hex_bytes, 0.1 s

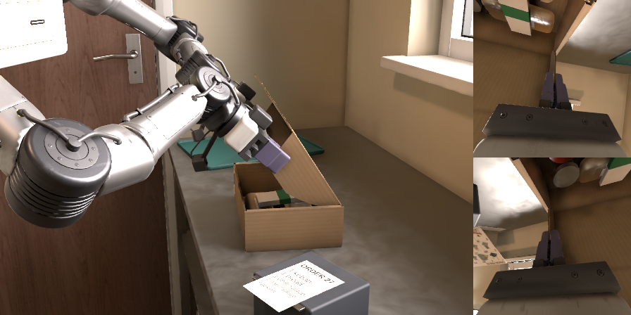R 65 298 901, 73 68 4, -2 -3 100, 2. L 45 300 1138, 73 68 8, -13 3 99, 2. Base. Camera 466, -1 31 95, 100 2 0

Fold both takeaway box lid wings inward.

8797F68137E871A7DEFFF88580F80F80E71881EFF6800800800
